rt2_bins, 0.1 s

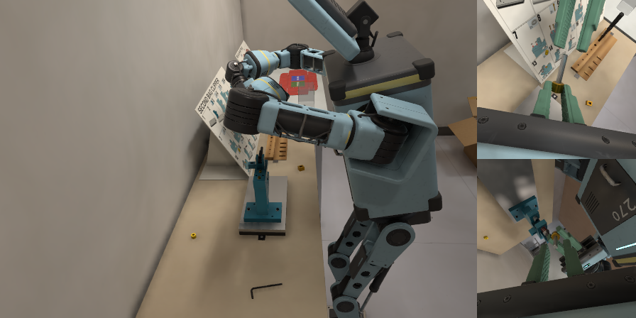R 389 -192 316, -43 75 -50, -87 -21 44, 23. L 359 -131 283, 33 -57 -75, -86 -50 0, 17. Base. Camera 207 1034 851, 18 -84 -52, -98 -15 -11

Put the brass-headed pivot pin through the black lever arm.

0 128 122 127 111 119 129 202 124 135 128 132 135 138 255 128 128 128
